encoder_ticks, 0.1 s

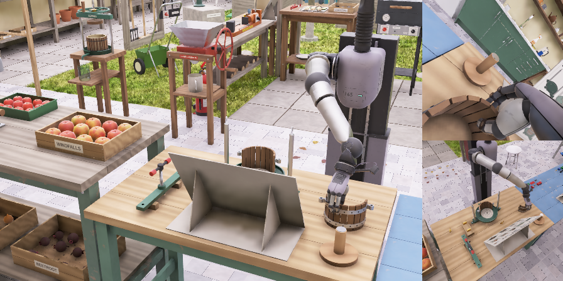R joints 95 -9 42 52 84 47 -92, 635 69 79, 0 0 -100, 98 -21 0, 26, tips 13 20 104, 20 58 105, 5 58 105, -9 34 55. Torso joints 778. Base. Camera 2060 316 938, -82 -40 -40, -43 90 -2
3132,1945,2531,2636,3002,2581,998,26,13,20,104,20,58,105,5,58,105,-9,34,55,778,0,0,2048

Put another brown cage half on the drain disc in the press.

3131,1944,2530,2635,3001,2580,999,24,13,22,104,20,56,105,5,56,105,-9,34,55,778,0,0,2048
